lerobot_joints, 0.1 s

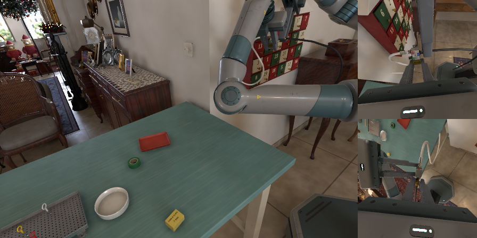R joints 112 0 -65 75 -58 92 -114, 482 203 427, -22 44 -87, 32 -81 -49, 20. L joints 85 53 -30 114 -65 99 5, 502 241 395, 24 -64 -73, -92 -38 4, 24. Torso joints 599. Camera -71 964 580, 78 -35 -51, -46 -88 -9
{"right_j1.pos": 112.4, "right_j2.pos": 0.2, "right_j3.pos": -65.2, "right_j4.pos": 74.8, "right_j5.pos": -57.6, "right_j6.pos": 92.4, "right_j7.pos": -114.1, "right_grip.pos": 15, "left_j1.pos": 85.2, "left_j2.pos": 53.3, "left_j3.pos": -29.5, "left_j4.pos": 114.3, "left_j5.pos": -64.5, "left_j6.pos": 98.8, "left_j7.pos": 4.7, "left_grip.pos": 19, "t1.pos": 599.4}

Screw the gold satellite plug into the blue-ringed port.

{"right_j1.pos": 112.7, "right_j2.pos": 0.0, "right_j3.pos": -65.4, "right_j4.pos": 74.7, "right_j5.pos": -57.7, "right_j6.pos": 92.6, "right_j7.pos": -114.1, "right_grip.pos": 13, "left_j1.pos": 85.4, "left_j2.pos": 53.2, "left_j3.pos": -29.6, "left_j4.pos": 114.3, "left_j5.pos": -64.6, "left_j6.pos": 98.9, "left_j7.pos": 5.0, "left_grip.pos": 1, "t1.pos": 599.5}
